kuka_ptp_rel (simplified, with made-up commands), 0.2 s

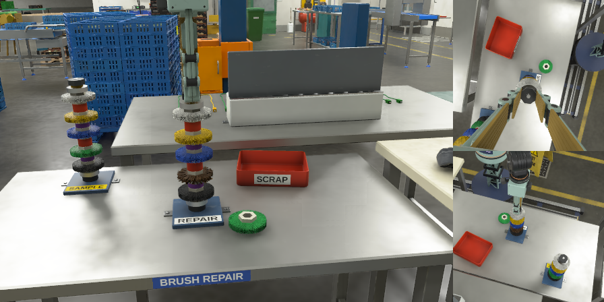R joints -31 42 86 0 52 119, 777 442 312, 0 0 -100, -100 -3 0, 40. Torso joints 160. Camera -149 468 505, 93 -10 -35, -12 -99 -2

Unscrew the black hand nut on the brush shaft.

PTP_REL {A1 0.03, A2 -0.01, A3 0.01, A4 0.09, A5 -0.01, A6 -17.92}
GRIP(30.2)
